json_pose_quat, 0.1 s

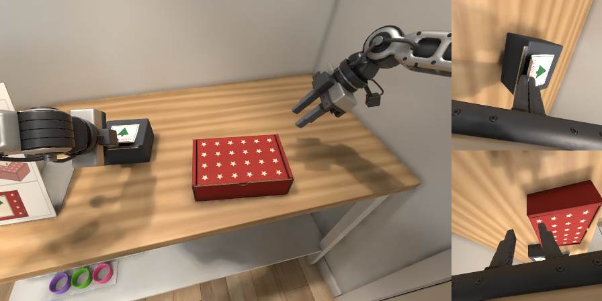R 529 -229 140, 14 52 -84, -99 8 -12, 38. L 509 235 108, 65 1 -76, 76 1 65, 0. Base. Head -5 48. Camera 119 -7 487, 67 -6 -74, -9 -100 0
{"right": {"position": [0.529, -0.229, 0.140], "rotation": [0.242, -0.661, 0.695, 0.145], "gripper": 0.038}, "left": {"position": [0.509, 0.235, 0.108], "rotation": [0.242, 0.661, 0.667, 0.244], "gripper": 0.000}, "base": [0.000, 0.000, 0.000], "head": [-0.089, 0.839]}

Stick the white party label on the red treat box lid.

{"right": {"position": [0.528, -0.229, 0.141]}, "left": {"position": [0.505, 0.235, 0.138], "rotation": [0.242, 0.661, 0.668, 0.242]}}
